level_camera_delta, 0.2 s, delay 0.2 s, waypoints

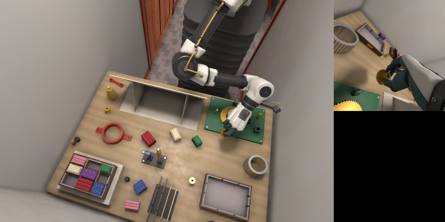R 264 820 306, -33 94 -3, -42 -17 -89, 14, tips 15 31 124, 24 61 126, 6 58 125, -10 43 56, -22 42 51. Base. Camera 953, 0 90 44, 100 1 0

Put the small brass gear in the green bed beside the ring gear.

R503500599512480492487t502524491i498486495m499492496r500500500l501499500 B500500500
